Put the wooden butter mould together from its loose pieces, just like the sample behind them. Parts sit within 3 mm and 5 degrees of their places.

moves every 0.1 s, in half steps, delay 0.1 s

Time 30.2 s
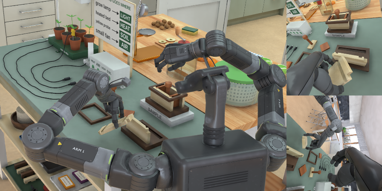C528 R527661607468574559406482472026t515526624i524567626m506568626r490540566l479539559e626668610 L489710595529593476485480403044t515495624i515417625m507455563r490458556l478458551e431688522

R468502475 L522466518472458473500
R475504474 L521464517472458473500
R484510472 L522466518471458472500
R493518470 L521466517471458472500
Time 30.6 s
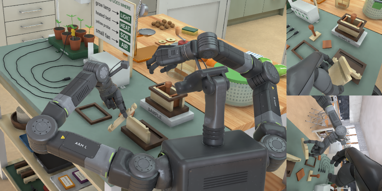C528 R521662603469573560406482473026t515526624i524567626m506568626r490540566l479539559e621666609 L494704598551581471506464407044t515495624i515417625m507455563r490458556l478458551e433684525

R498524468 L523468516472458473500
R500526467 L523466516472458473500
R502526466 L523468516472456473500
R502528466 L525468515471458472500
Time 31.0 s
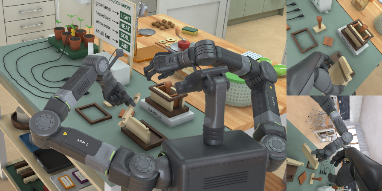C528 R519667597468573560406482473026t515526624i524567626m506568626r490540566l479539559e620666609 L499697602574563476523443421044t515495624i515417625m507455563r490458556l478458551e435682529

R502528471 L527470514471458472500
R500528476 L527472514472458473500e508484507
R496530491 L527474516473458475500
R494532505 L527476516475462476500
